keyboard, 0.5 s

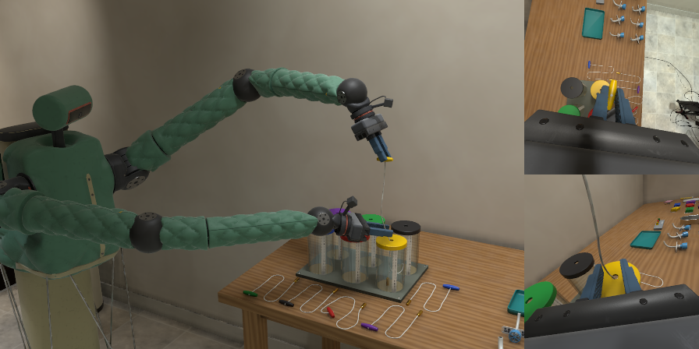R 349 734 1673, 97 22 8, 8 0 -100, 30. L 336 500 1672, 41 85 -34, -63 0 -77, 13. Camera 922, -1 31 95, 100 4 0

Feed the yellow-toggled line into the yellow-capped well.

R> d2 r41 x4 L> a3 r2 s1 k1 x13
